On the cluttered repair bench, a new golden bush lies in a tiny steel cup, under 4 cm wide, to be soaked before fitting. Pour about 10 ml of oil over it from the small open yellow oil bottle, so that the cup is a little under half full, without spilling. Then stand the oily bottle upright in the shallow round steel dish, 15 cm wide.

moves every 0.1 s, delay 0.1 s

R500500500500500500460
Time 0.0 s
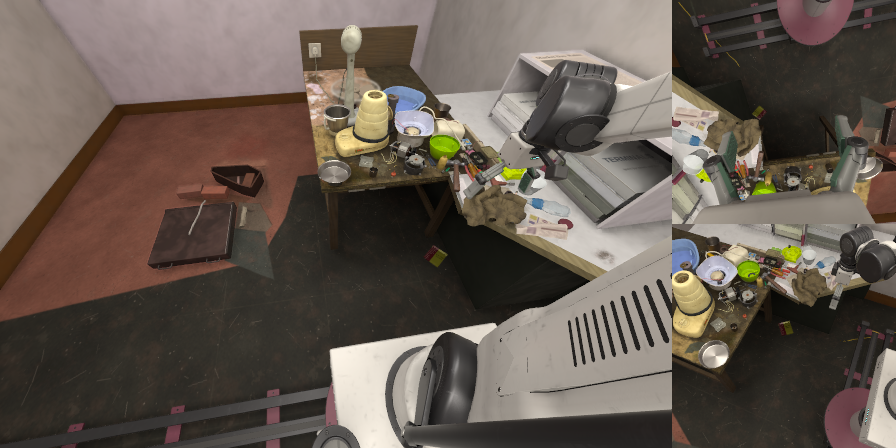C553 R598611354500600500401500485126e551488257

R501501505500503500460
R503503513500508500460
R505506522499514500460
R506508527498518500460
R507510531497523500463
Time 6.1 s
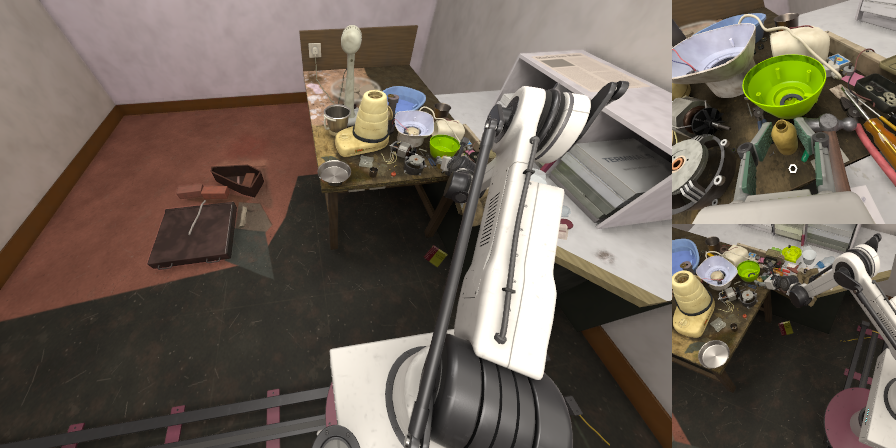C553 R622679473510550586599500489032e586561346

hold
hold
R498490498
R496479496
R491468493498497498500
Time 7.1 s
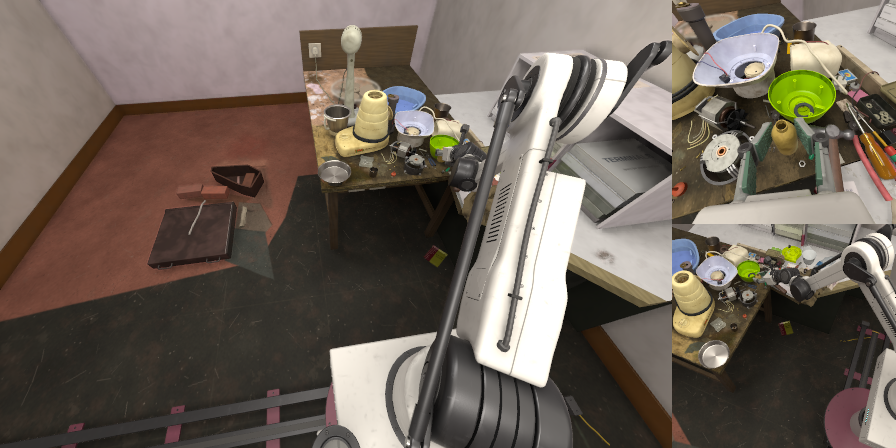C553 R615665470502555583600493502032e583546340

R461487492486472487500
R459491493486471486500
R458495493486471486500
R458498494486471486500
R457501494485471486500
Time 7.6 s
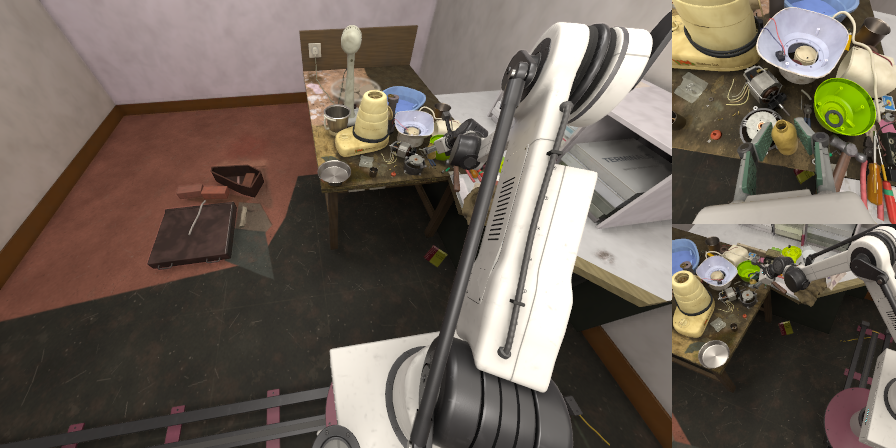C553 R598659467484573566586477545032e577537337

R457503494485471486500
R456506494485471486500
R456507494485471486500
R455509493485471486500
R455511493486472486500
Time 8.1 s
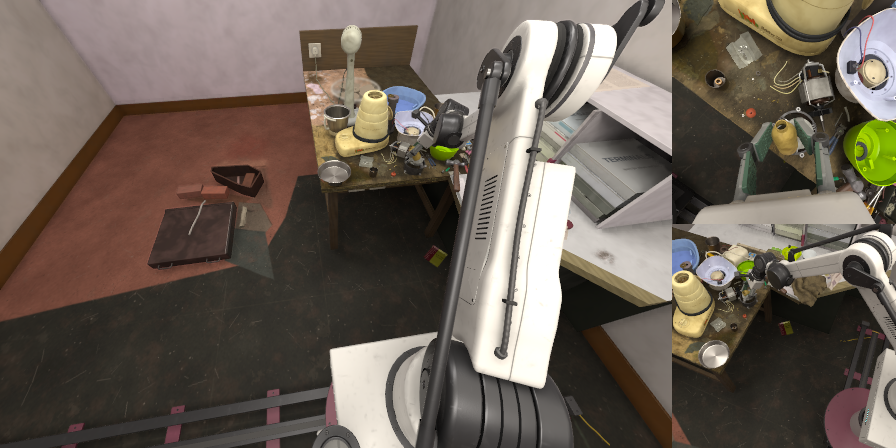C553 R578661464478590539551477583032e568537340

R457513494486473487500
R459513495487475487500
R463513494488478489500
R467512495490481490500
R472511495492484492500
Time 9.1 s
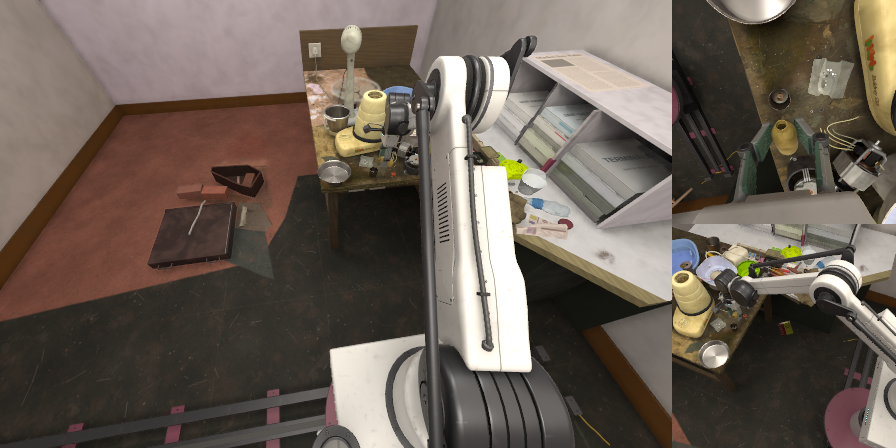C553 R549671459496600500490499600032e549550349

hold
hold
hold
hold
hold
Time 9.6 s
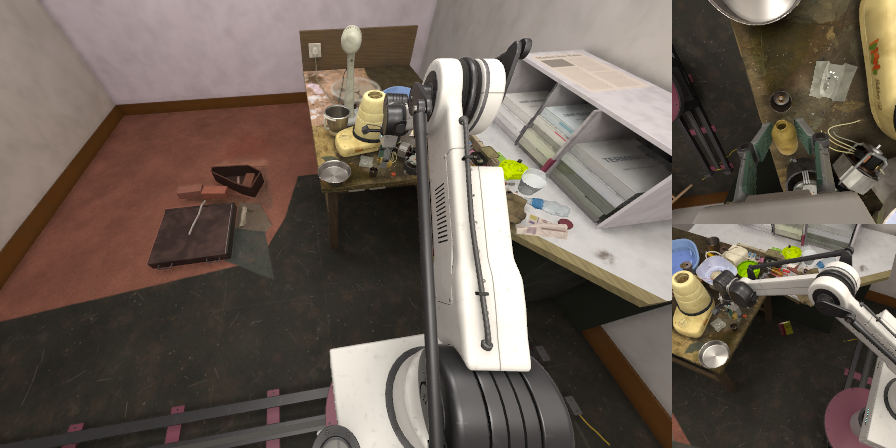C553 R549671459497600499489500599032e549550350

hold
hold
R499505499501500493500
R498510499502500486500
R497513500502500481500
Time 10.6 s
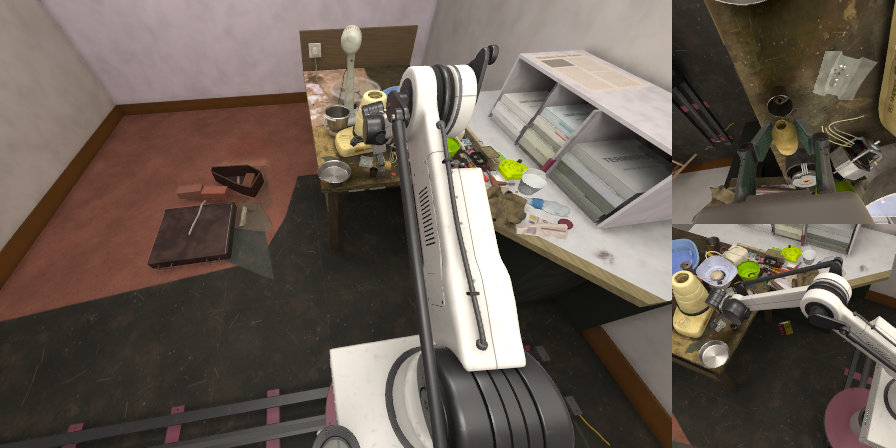C553 R548676459528596503489500599032e539554351

R500499500501500488500
R500499500501500491500
R500499500500500493500
R500500500501500494500
R500500500501500495500
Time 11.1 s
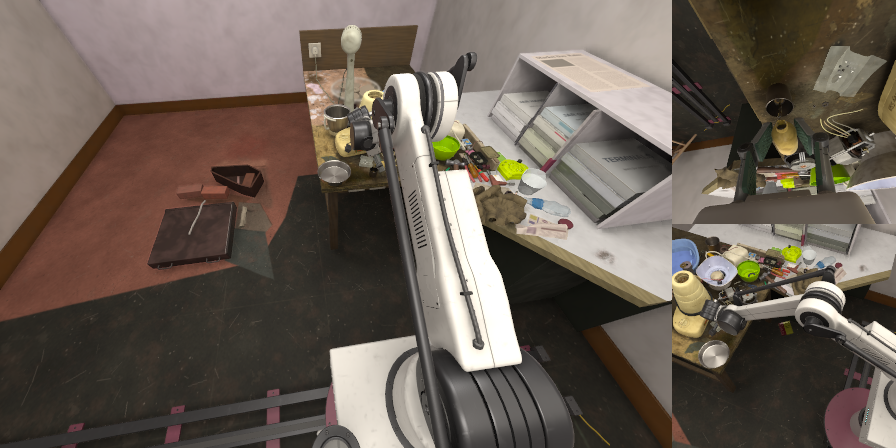C553 R548676459545589505489500599032e534556351

hold
R500500500500500498500
R500500500500500498500
hold
R499500500500500498500
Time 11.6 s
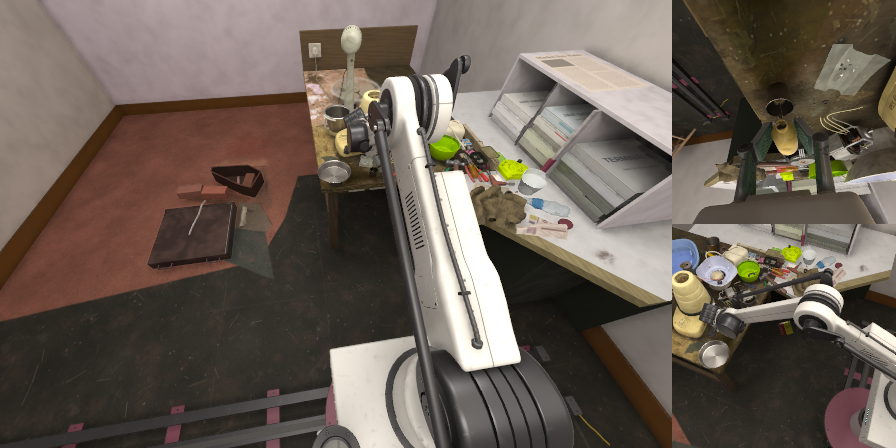C553 R548676459549587506489500599032e532557352

R500500500
hold
hold
R500500500
R500500500500500499500
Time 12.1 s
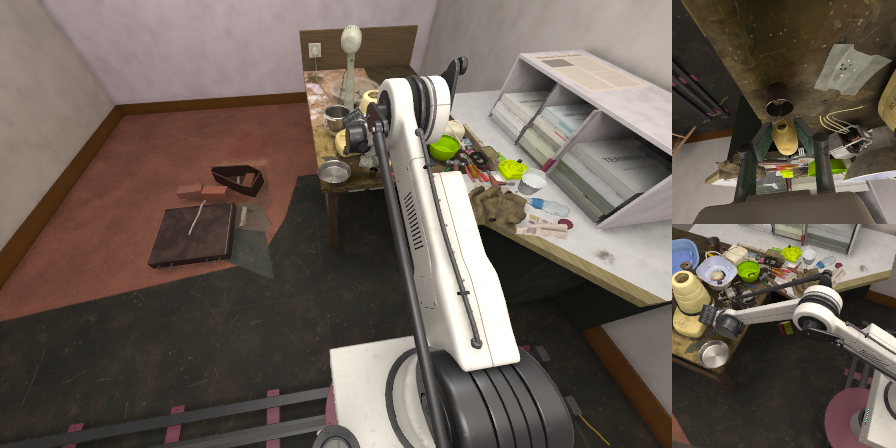C553 R548676459551586506489500599032e532558352

hold
hold
hold
hold
hold
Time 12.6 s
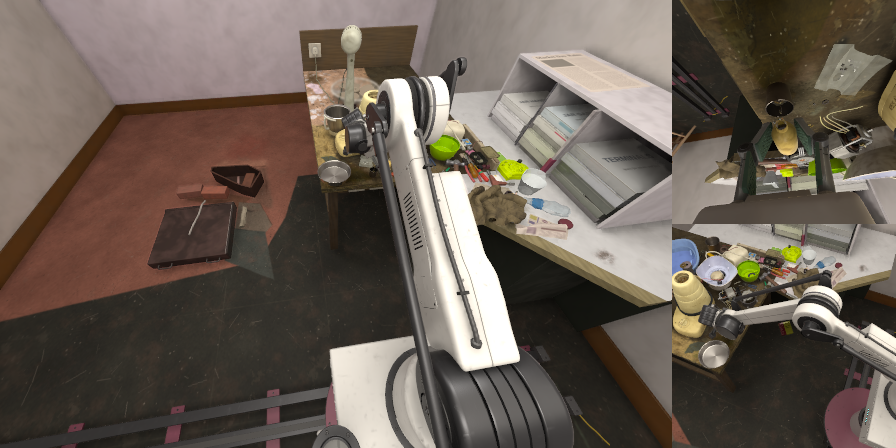C553 R548676459552585506489500599032e531558352

R500500500
hold
hold
hold
R500500500500500499500
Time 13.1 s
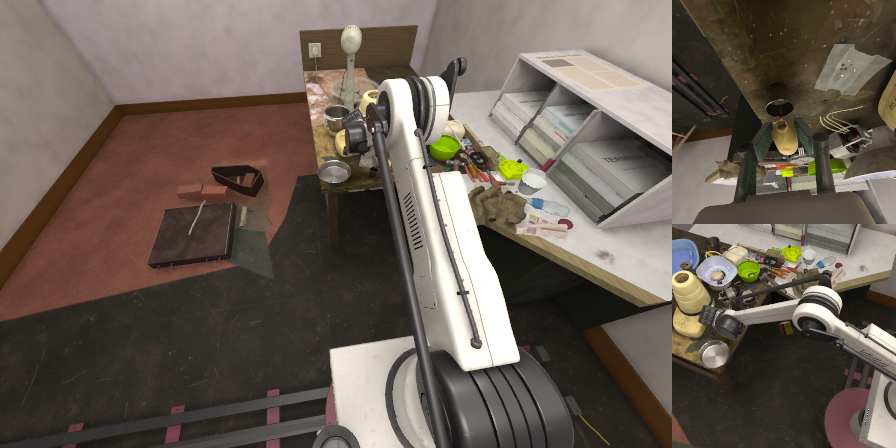C553 R548677459552585506489500599032e531558352

hold
hold
hold
R500500500500500503500
R500500500499500508500
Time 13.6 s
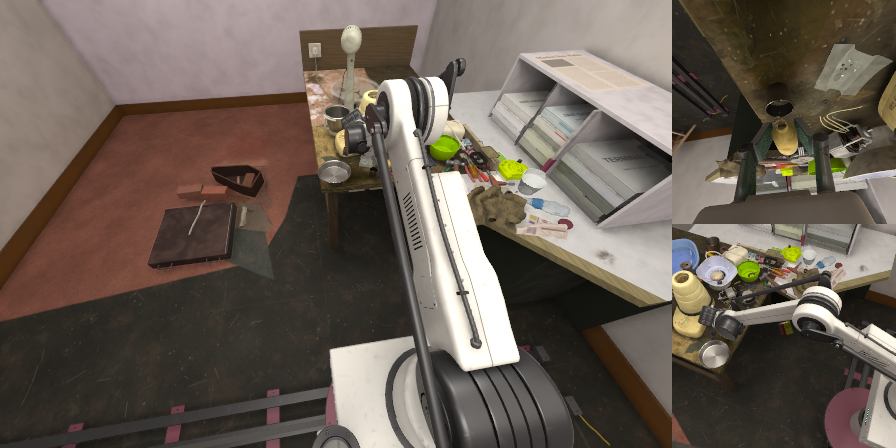C553 R548677459552585506489500599032e531558352

R500500500498500515500
R500500500498500520500
R500500500498500522500
R500500500498500523500
R499498500498500522500
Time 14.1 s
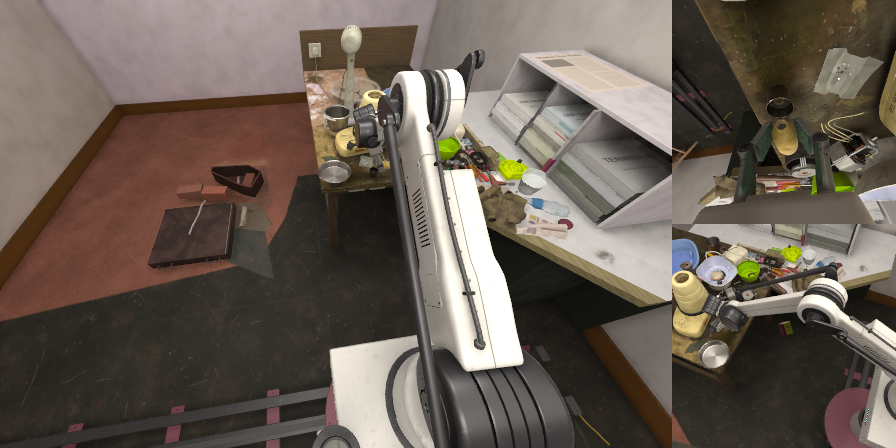C553 R548677459533594503489500599032e537555351

R498496500498500521500
R499496500499500515500
hold
hold
hold
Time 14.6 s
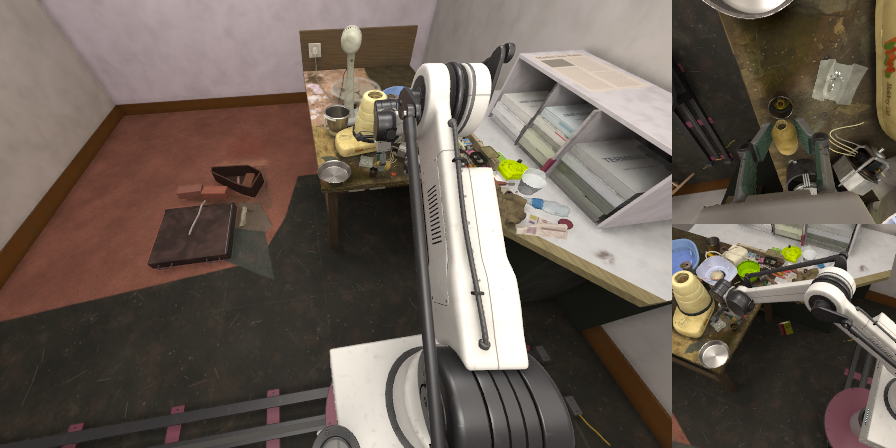C553 R547676459507600501489500599032e545552350

hold
hold
hold
hold
R499497500500501504500
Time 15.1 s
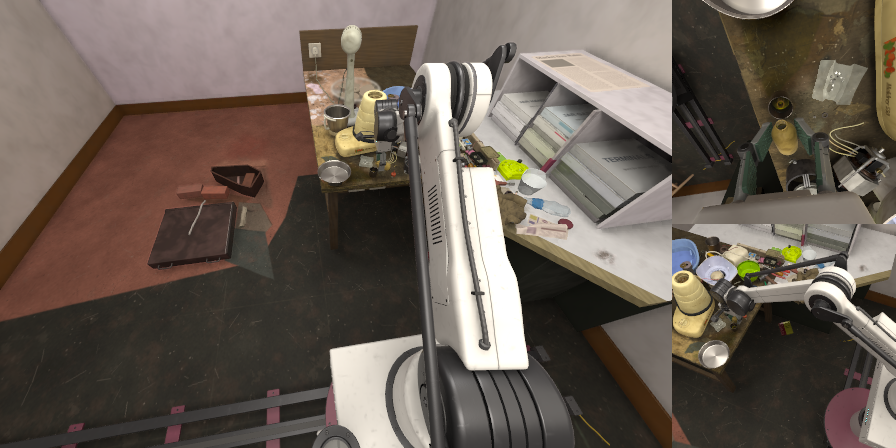C553 R547676459507600501489500599032e545552350

R498495500500502509500
R497492500500503515500
R494490499501504518500
R491487499501506522500
R486485499501506526500
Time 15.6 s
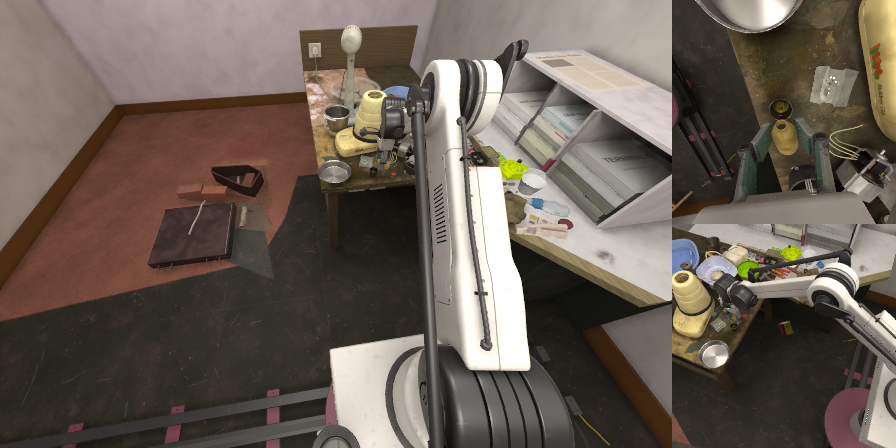C553 R546673459492600501492498600032e549551350

R481485499501507529500
R475484498501507531500
R469484497502508532500
R464484497502508532500
R458485497501508532500
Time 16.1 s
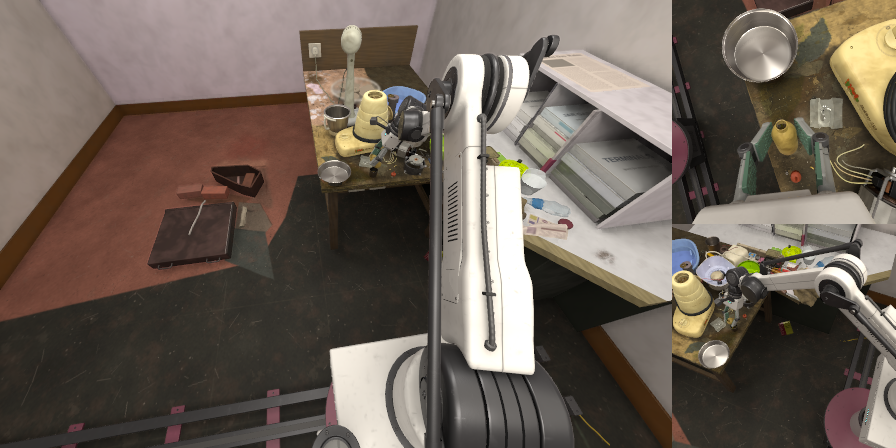C553 R537667458452588506505496600032e556549348

R452487496501507531500
R445491495501506529500
R441496494501505525500
R439505494501504518500
R443514494500503511500
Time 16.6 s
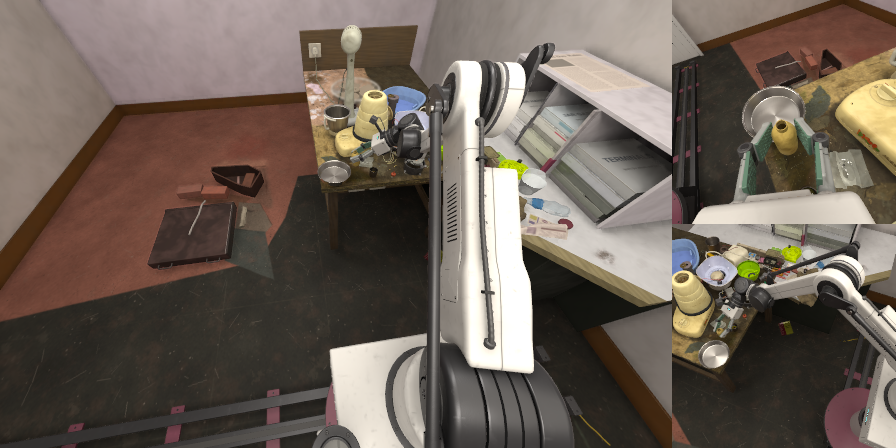C553 R515662456420558515517499599032e556552350

R454523495
R468528496
R483526498
R492520499
R497512499
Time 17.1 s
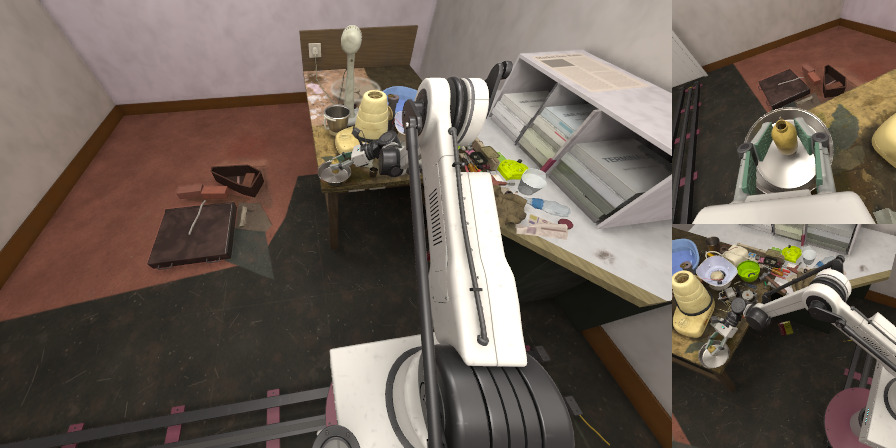C553 R496671454415550517520500598032e548560353

hold
hold
hold
hold
R501501500
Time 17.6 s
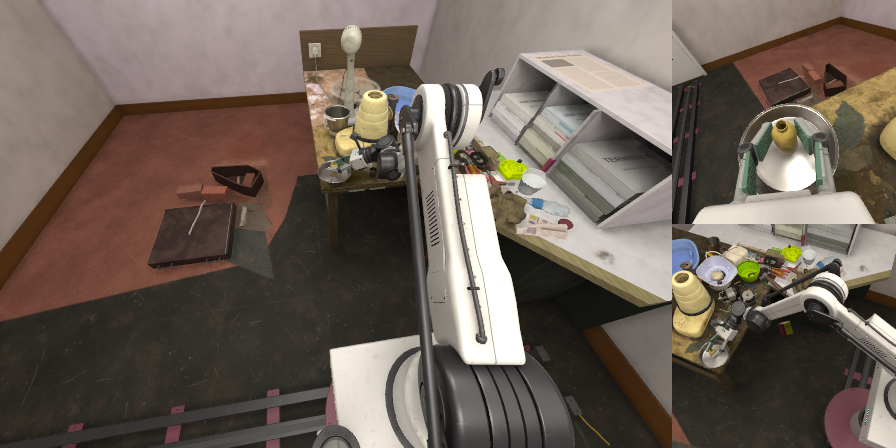C553 R496674454415550517520500598032e548562354

R501503500
R500505500
R500505500
R500504500
R500504500
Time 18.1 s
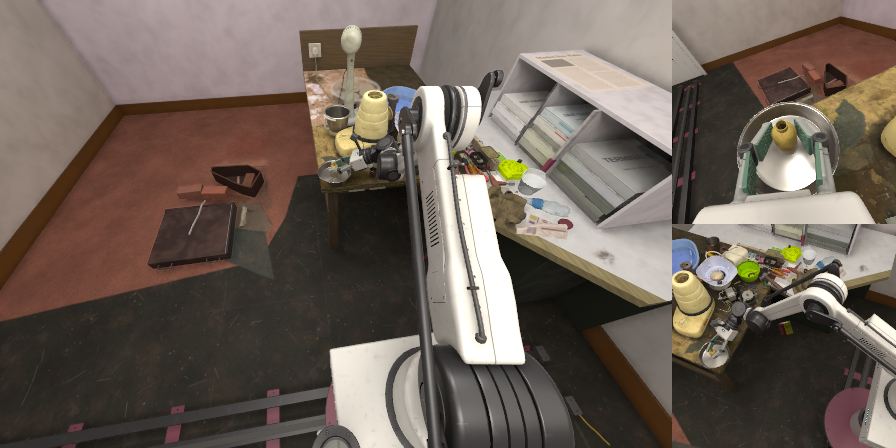C553 R496675454415550517520500598032e548563355

R500500500
hold
hold
hold
hold
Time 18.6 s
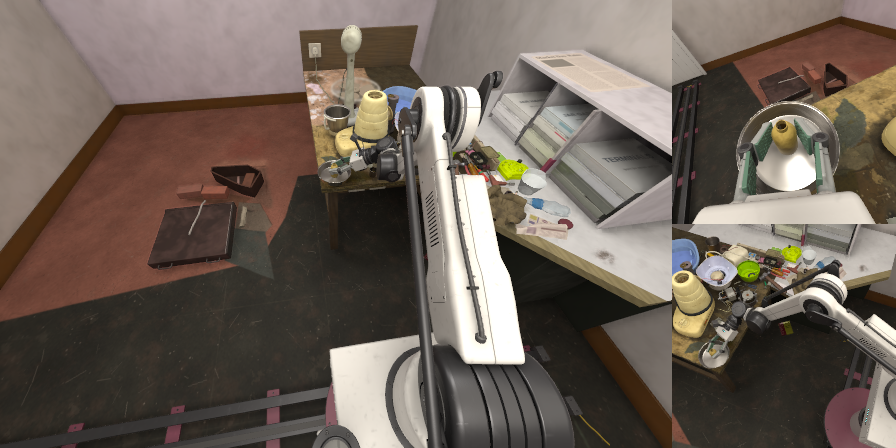C553 R496675454415550517520500598032e548563355

hold
R500500500500500500522
hold
hold
hold
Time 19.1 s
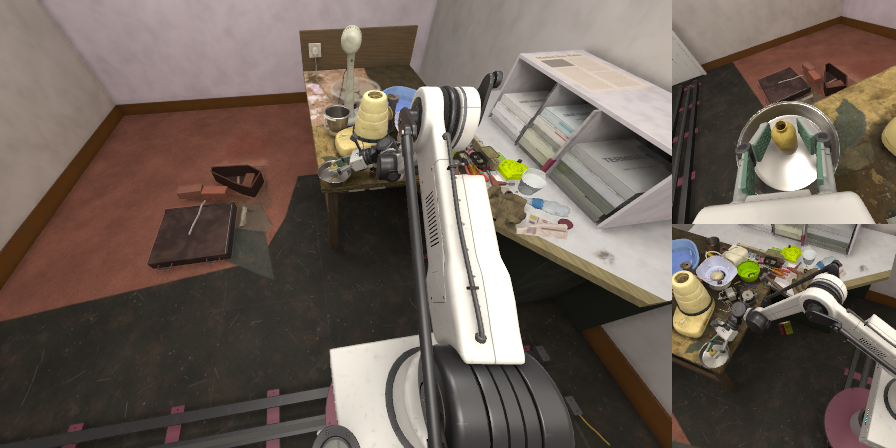C553 R496675454415550517520500598046e548563355

hold
hold
R507495499
R514490498
R521483496
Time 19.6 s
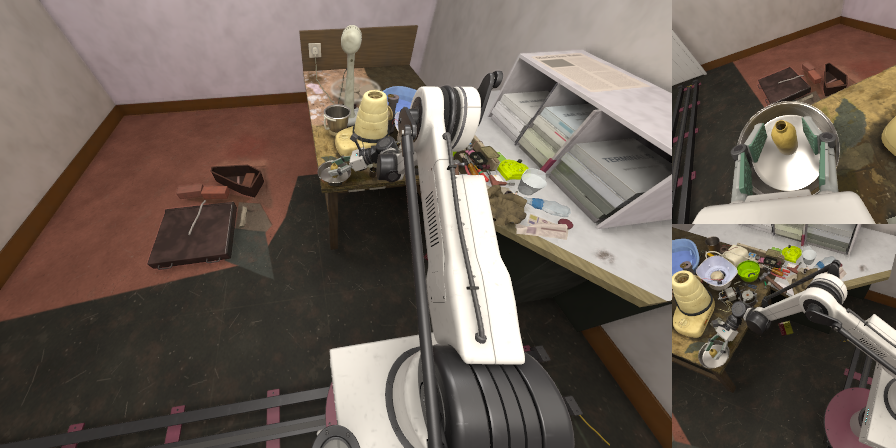C553 R496675454415550517520500598055e548563355

R525477495
R528470495
R529465494
R525465494
R522466495
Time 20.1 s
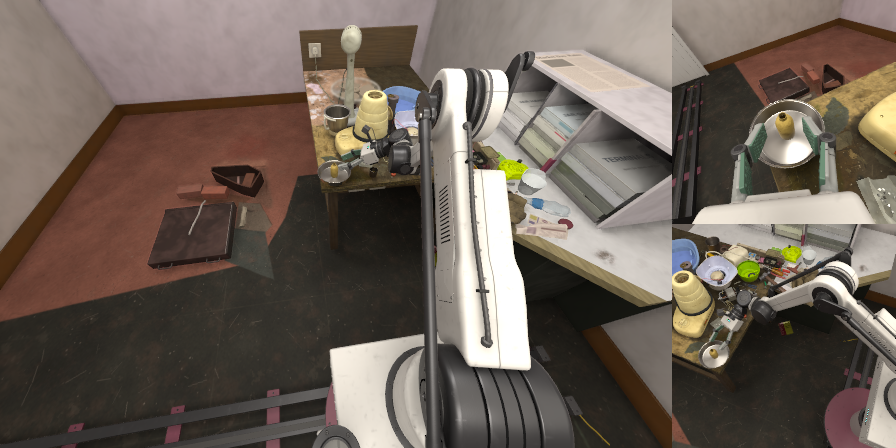C553 R507664452415550517520500598055e554553351

R516471497
R513476498
R508486499
hold
R500499500
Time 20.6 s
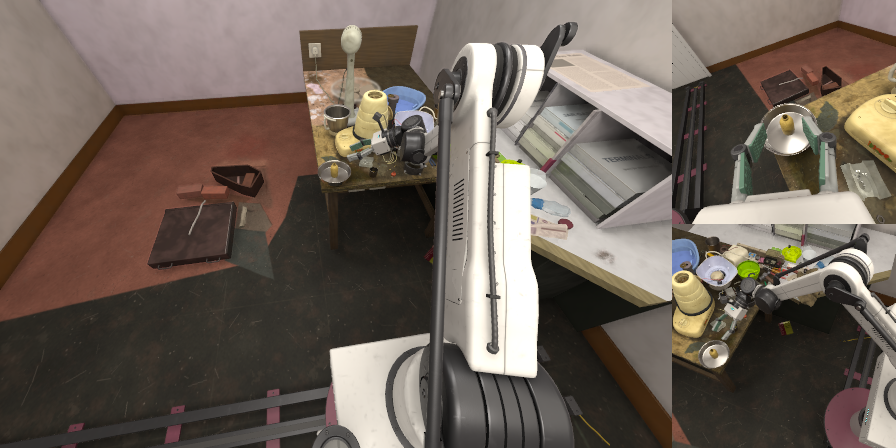C553 R515652450415550517520500598055e557544346

hold
hold
hold
hold
hold
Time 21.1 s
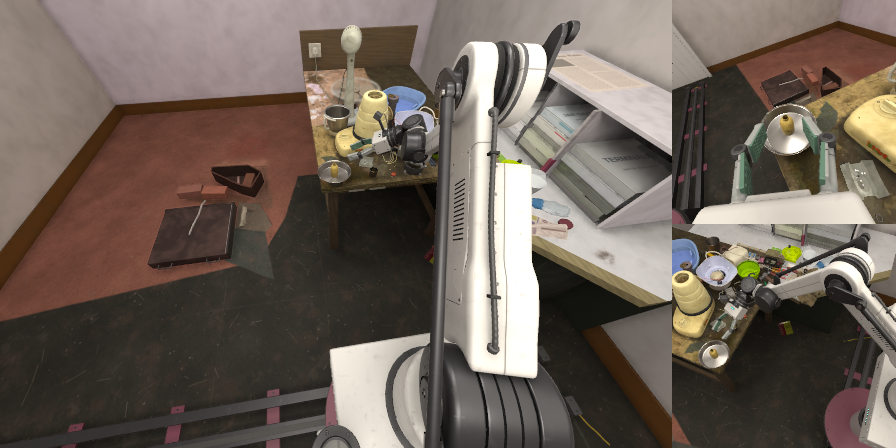C553 R515652450415550517520500598055e557544346

hold
hold
hold
hold
hold
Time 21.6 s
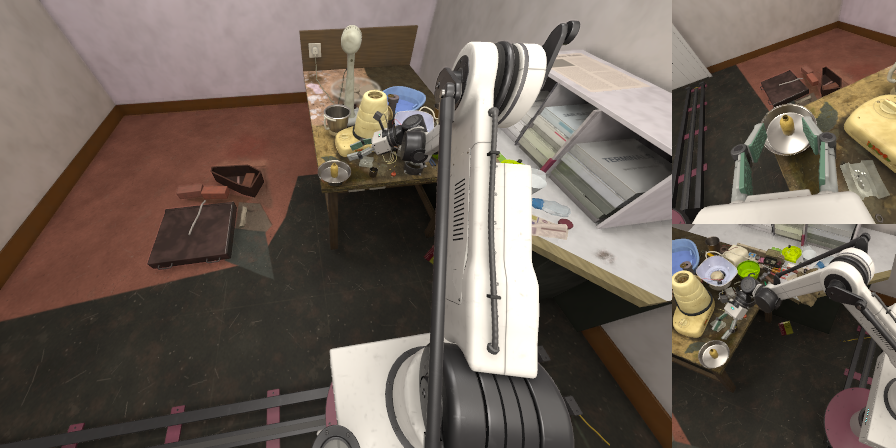C553 R515652450415550517520500598055e557544346

hold
hold
hold
hold
hold
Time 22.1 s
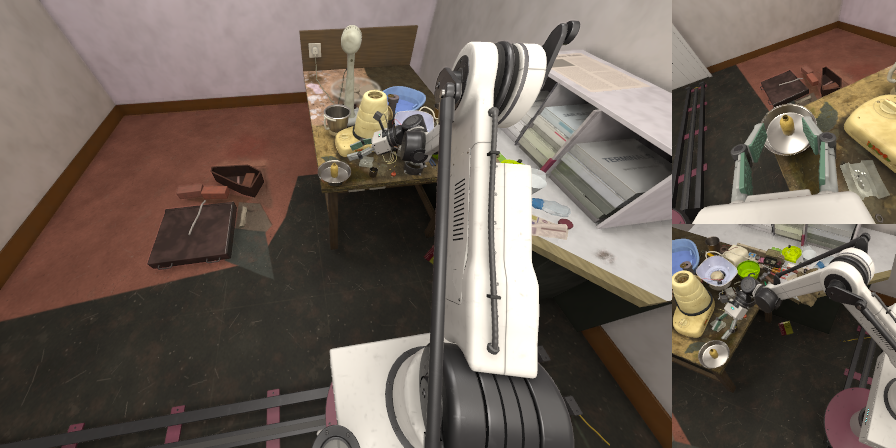C553 R515652450415550517520500598055e557544346

done
